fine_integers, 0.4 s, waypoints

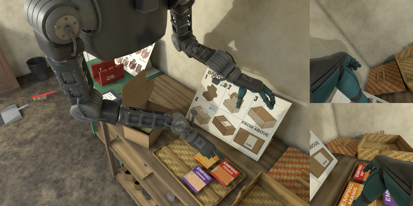R 358 128 78, 10 52 -85, 98 -18 0, 67, tips 15 -9 124, 15 103 125, 7 43 74, -10 40 66. L 432 252 302, 36 11 -93, -90 -24 -37, 96, tips 15 12 123, 21 -106 124, 4 -106 125, -13 -107 122. Base. Camera 562 -467 832, -52 57 -64, 74 67 0
35761,12818,7807,-20879,-17491,-6025,6705,1544,-922,12398,1507,10261,12474,656,4306,7384,-1021,4009,6585,43212,25187,30202,-22321,17144,-3213,9600,1508,1201,12308,2108,-10570,12422,399,-10624,12529,-1252,-10688,12155,0,0,0

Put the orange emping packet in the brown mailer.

34726,13062,2360,-20794,-17574,-5999,6699,1549,-918,12410,1509,10203,12499,656,4344,7353,-1019,4008,6594,43197,25166,30165,-22326,17147,-3213,9600,1502,1195,12310,2111,-10562,12425,399,-10616,12531,-1258,-10692,12153,10,-1,0
